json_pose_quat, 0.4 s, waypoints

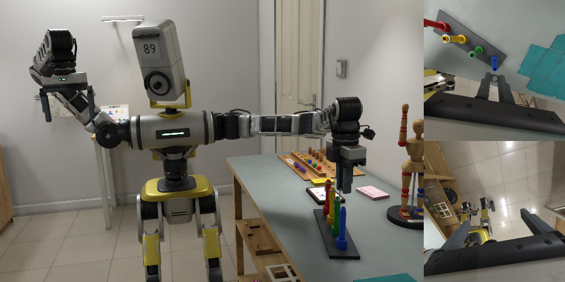R 281 -289 398, 0 0 -100, 0 -100 0, 110. L 498 435 191, 0 0 -100, 100 10 0, 18. Base. Camera 1336 -9 559, -96 11 -24, 13 99 -5
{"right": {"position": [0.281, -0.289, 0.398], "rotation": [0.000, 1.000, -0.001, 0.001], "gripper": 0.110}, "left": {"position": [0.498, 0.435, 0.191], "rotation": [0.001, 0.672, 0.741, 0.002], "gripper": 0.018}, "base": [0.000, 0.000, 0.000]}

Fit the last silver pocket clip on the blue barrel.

{"right": {"position": [0.282, -0.289, 0.398]}, "left": {"position": [0.498, 0.434, 0.181], "rotation": [0.000, 0.672, 0.741, 0.002], "gripper": 0.000}}
